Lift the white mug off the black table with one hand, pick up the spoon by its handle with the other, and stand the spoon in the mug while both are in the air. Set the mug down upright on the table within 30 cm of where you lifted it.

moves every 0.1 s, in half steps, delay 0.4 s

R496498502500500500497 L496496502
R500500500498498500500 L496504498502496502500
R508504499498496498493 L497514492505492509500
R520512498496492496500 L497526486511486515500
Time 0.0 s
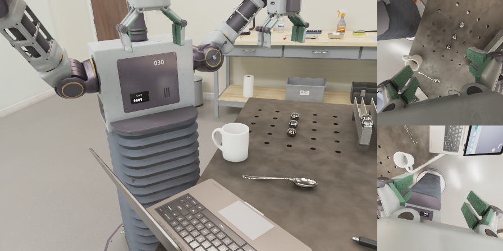C524 R478528428500600500408500460112e381491446 L566540480499600500592501539112e573504578

R529518495495488493492 L498536480512482519500
R537522494493484491500 L496542478514480522500
R543524492491482489491 L496544476516478524500
R545526494491482489500e521504490 L496544478516476524500
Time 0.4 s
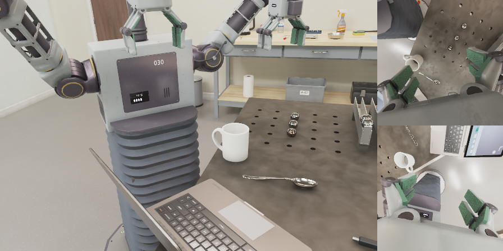C524 R479529427500600500409500459103e381491446 L566542479496600502591503542112e573503577

R545526494489482489491e523504492 L496542478514476524500
R545526493489482489500e523506488 L496542478514478524500
R545526493491482489491 L496542476514478524500
R545526493491480489500 L494542475514476524500
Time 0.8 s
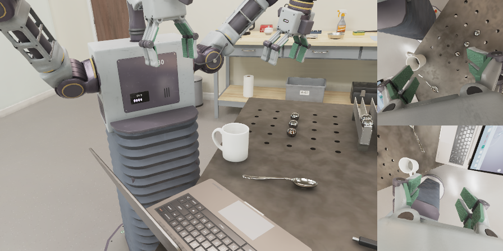C524 R489535425507600494415503447087e385493443 L566552473476596513580512559112e576503568

R545528493489480489492 L494544475516476524500e515512455
R545528493489482489500 L496544476516478524500e515514453
R545526494491482489493 L494542477514478524500e518520458
R543526494491480489500 L494540477514478524500
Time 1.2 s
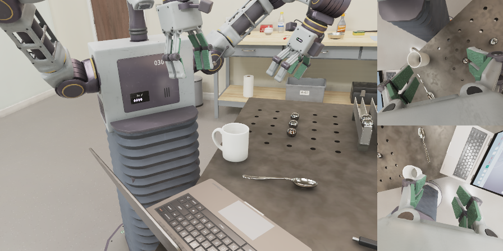C524 R500542424516598489424505435071e390493441 L566562467456588517565518573112e580504559

R543528494489480489493 L494540477514476524500
R543530492491482489500 L492540477514476524500
R541530492491482489493e524514486 L490540477514478524500
R539530494489480489500 L488540477516478524500
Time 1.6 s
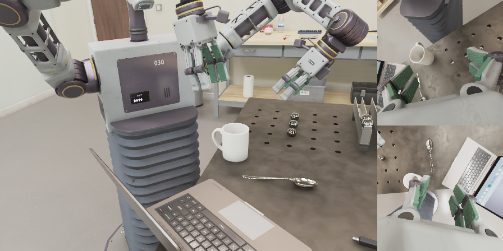C524 R511548422525596485435505424057e395496438 L565573462438576518548519586112e583508550

R539532494489480489496 L488538479516476524500
R533532495491482489500 L486538480514476524500
R526532497493484491500 L482536482514476524500
R516530498493488493500 L473530485514478522500e510526479
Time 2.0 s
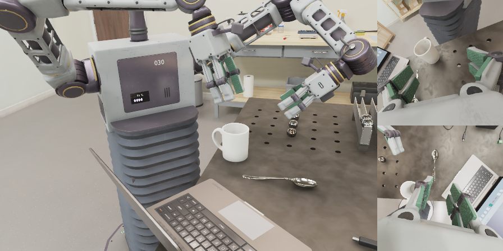C524 R521556420534592482447504415042e399499435 L564582456422561514529515595112e588514543

R504530500495490493500 L465522492512480519500
R498522502497492494500 L466514497509484515500
R496516502 L472508501507490509500
R496506500498498498500 L482500502504494504500
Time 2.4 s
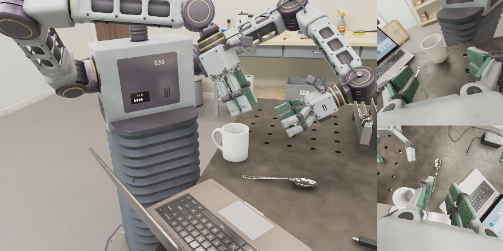C524 R529564419543589482459501409038e403503431 L561591451410544505509507599112e592522538

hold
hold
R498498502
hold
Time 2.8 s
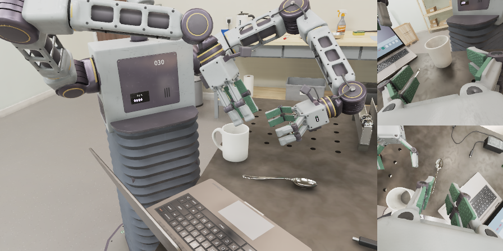C524 R529569419546587482463500407038e402505429 L555595450406535499499500600112e593525537

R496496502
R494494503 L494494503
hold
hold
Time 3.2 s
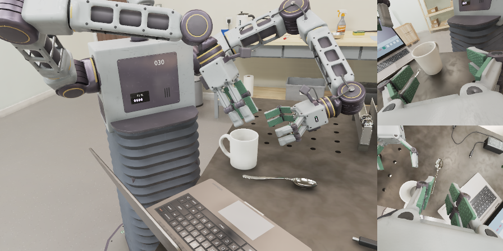C524 R530569419547586482464500407038e402505429 L555595450406534498498500600112e593525538

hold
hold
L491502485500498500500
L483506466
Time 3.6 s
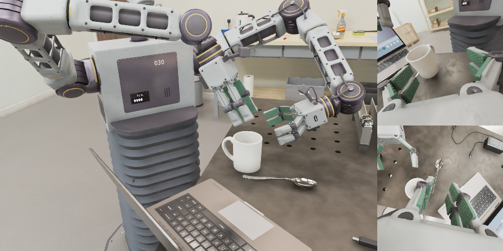C524 R529569419547586482464500407038e401505429 L555594450406535498498500600112e593525539

L473510453500496500500
L463516446500494500500
L452518455500494500500e489504449
L445520468500494500500e488502459
Re506498503 L440520482e493504469
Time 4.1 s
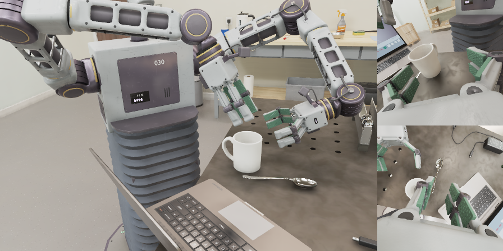C524 R529569419547586482464500407038e401505429 L553595447406534498498500600112e593525535

L439520492e494506475
L450512497498498500500e496504481
L464510500
L482502500
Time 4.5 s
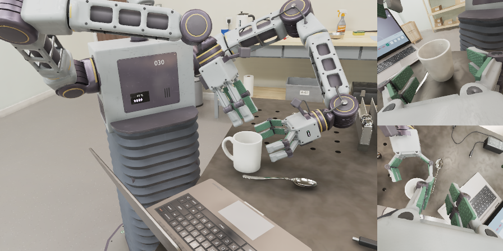C524 R529569419547586482464500407038e401505429 L544600436406534495494499600112e591526525

L494498501
hold
hold
L498496502500500500460
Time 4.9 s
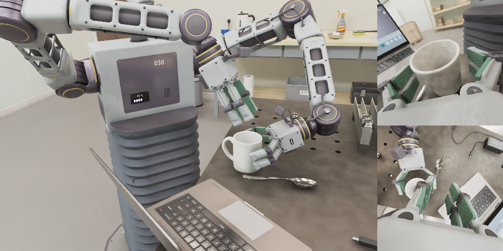C524 R529569419547586482464500407038e401504430 L533604435406534494493500600112e590526522

L496498502500500500460
L496498500500500500460
L498496502500500500460
L498496502500500498460
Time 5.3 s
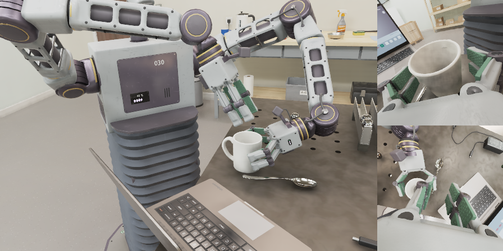C524 R529569419547586482464500407038e401504430 L533604435406534493493500600112e590526522

L498496502500500498490
L498496502500500500490
L498496502500500500490
hold
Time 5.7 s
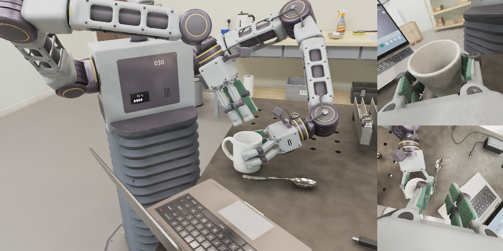C524 R529569419547586482464500407038e401504430 L533604435406533494493500600077e590526522

hold
hold
hold
L498482502
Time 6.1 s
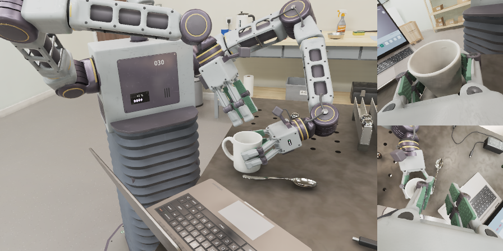C524 R529569419547586482464500407038e401504430 L533604435406534494493500600077e590526522

L498464502
L498448504
L499438508
L504438521e497478530
L510446535e500480540
L517458548e505490551
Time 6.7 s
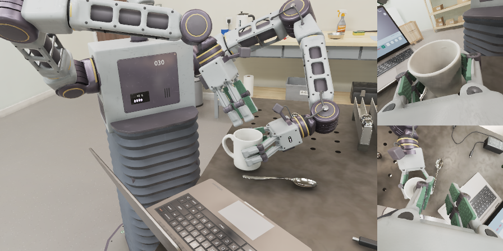C524 R529569419547586482464500407038e401504430 L533601435406534494493500600077e590525523

L520468556e508496555
L522478563e508502559
R498500500 L522484565e508506559
R506512499 L522488565e506510559
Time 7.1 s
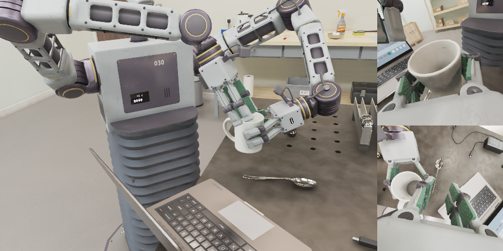C524 R529569419547586482464500407038e401504430 L535589439406534493493500600077e590520532

R518526498 L520488558e503510553
R531550495 L517492546e502510538
R543564492 L511494531e502506522
R545570493500500500500 L505496515e501502506
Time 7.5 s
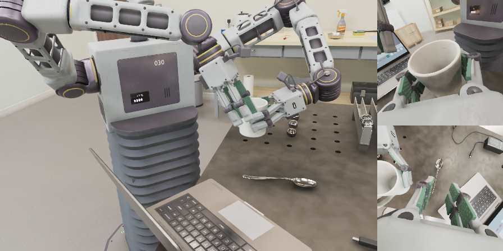C524 R529569419547586482464500407038e402504430 L539584450406534493493500600077e591520547

R541572494 Le500500496
R535572495
R528570497
R518566500
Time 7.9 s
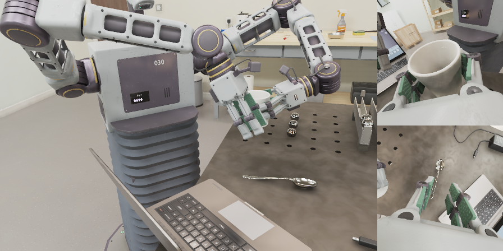C524 R536580418547587482464500407038e410508428 L544583462406534493493500600077e592522558

R508562501
R500546500e522518498
R496530500e516510500
R496512502
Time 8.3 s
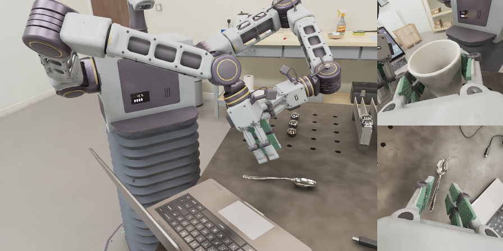C524 R545596417546587482464500407038e422515427 L544583462406534494493500600077e592522559

hold
hold
hold
hold
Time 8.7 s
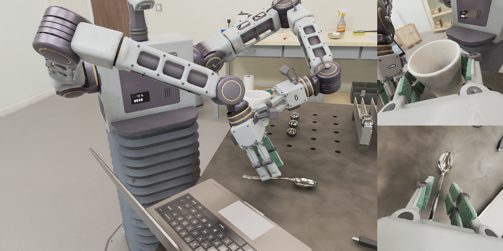C524 R547607416546587482464500407038e426518426 L544583463406534494493500600077e592522559

hold
R498494500
hold
R496496502
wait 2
R498498502
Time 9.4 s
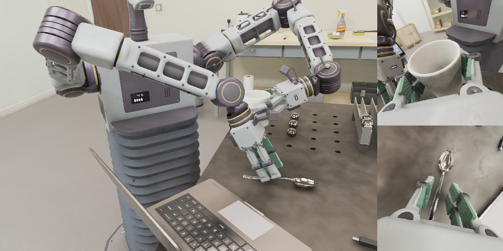C524 R547608416547587482464500407038e426518426 L544583463406534494493500600077e592522558

R498502502
R498506504
R498508504
R498508504
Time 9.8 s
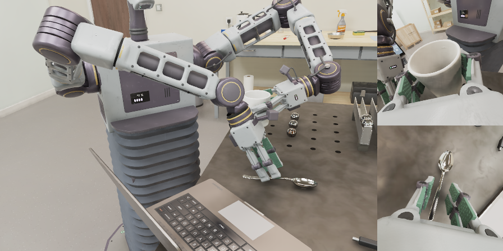C524 R547608416547587482464500407038e426518426 L544583463406534494493500600077e592522558

R498506502
R498506502
R498508502
R498496502
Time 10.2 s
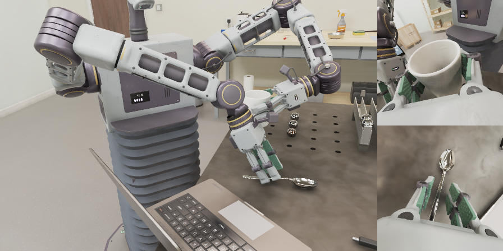C524 R547610417547587482464500407038e427519426 L544583463406534494493500600077e592522558

hold
hold
R496498502
hold
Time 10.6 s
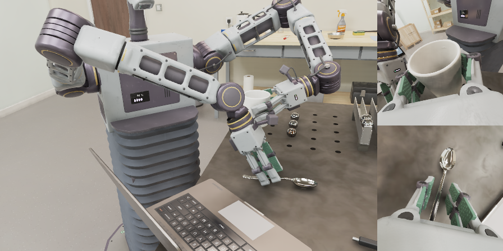C524 R547611417547587482464500407038e427519426 L544583463406534494493500600077e592522558

hold
R496498502500500500462
hold
hold
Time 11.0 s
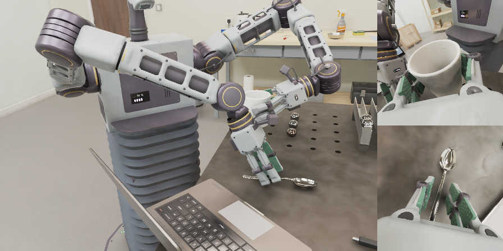C524 R547611417547587482464500407038e427519426 L544583463406534494493500600077e592522558

hold
hold
hold
hold
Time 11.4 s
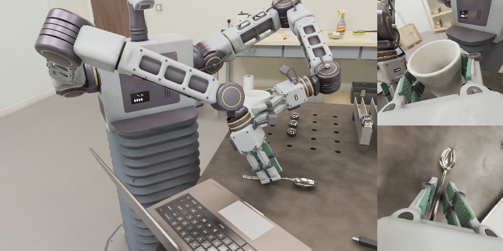C524 R547611417547587482464500407015e427519426 L544583463406534494493500600077e592522558

hold
R498478502502502502500
R498456502504504502500
R497436506508510505500
R497424514513516507500
R498416522519520510500
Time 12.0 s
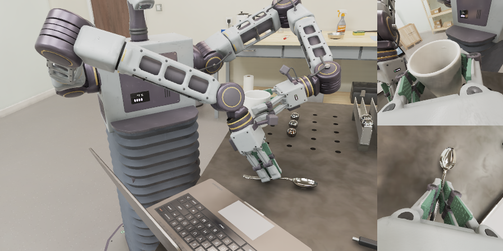C524 R547611417546587482464500407009e427519426 L544583463406534494493500600077e592522558

R497416528521524510500e514484518
R497420532523526512500e522482522
R497422534525526513500
R499426534525526513500
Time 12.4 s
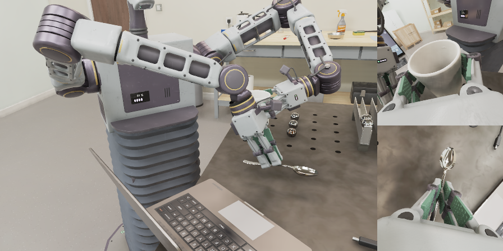C524 R547599418542590484457504410009e426517427 L544583463406534494493500600077e592522559

R499428532523528512500
R499430532523528512500
R497432534525526513500
R496434536525526513500e534496524
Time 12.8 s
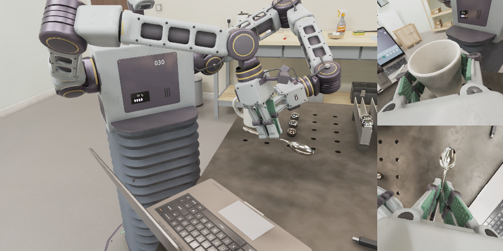C524 R547582424531595493440514422009e428512431 L544583463406534494493500600077e592522559

R498436536523526512500e536494526
R498440538523526512500e534500524
R498446540523526512500
R498450542523526512500
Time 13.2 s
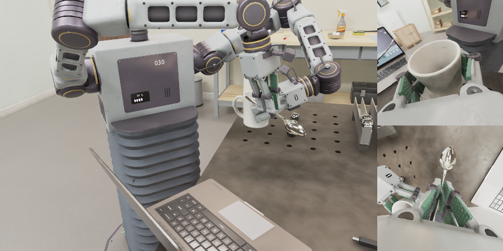C524 R547567431521598506423520439009e433511435 L544583463406534494493500600077e592522558

R498452544523526512500
R497456546523526512500
R499462550525526513500
R499468554525526511500
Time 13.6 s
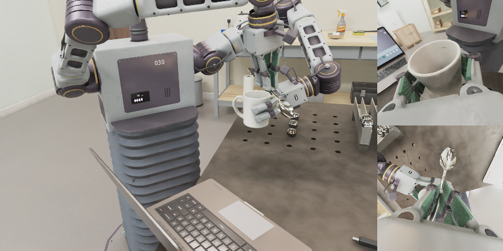C524 R547555438514597518412521458009e439509440 L544583463406534494493500600077e592522558

R498474558523526512500
R498480560523526512500e509500507
R500484562523526510500e504500502
R498488558523524510500e502502498
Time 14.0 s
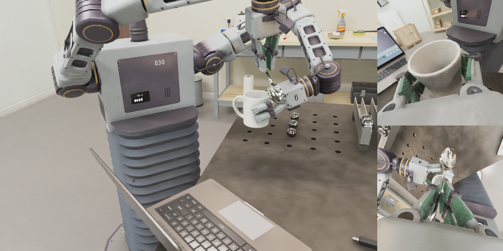C524 R548544449509593534403516483009e443509444 L544583463406534494493500600077e592522558

R497490552521520510500
R498492540515516508500
R497494526510510505500
R497494514
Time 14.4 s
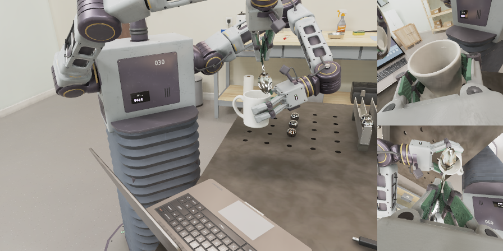C524 R548540463509587548400508505009e443509445 L544583463406534494493500600077e592522558

R497496506502502500500
hold
hold
hold
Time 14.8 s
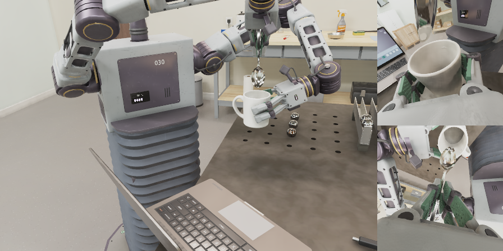C524 R548539471510582557402500518009e442508444 L544583463406534494493500600077e592522558

hold
hold
R494498503
hold
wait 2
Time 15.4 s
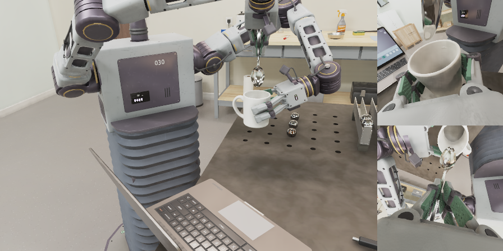C524 R549539472511581558402499519009e442508444 L544583463406534494493500600077e592522558

R496510498
R496526496
R497540492500500498500
R495548489
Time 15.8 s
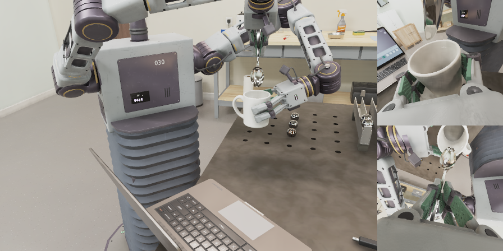C524 R548539472511581558402499519009e442508444 L544583463406534494493500600077e592522558

R495552491e499516486
R495550493
R495548493
R495542493
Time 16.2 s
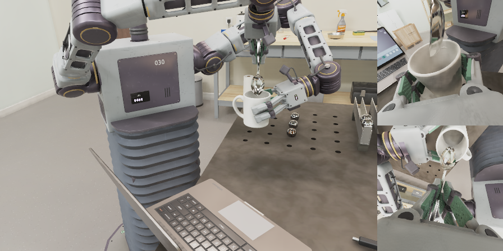C524 R548547470511581558402500519009e441510441 L544583463406534494493500600077e592522558

R497536494
R495530493
R496522498
R496514500500502500519
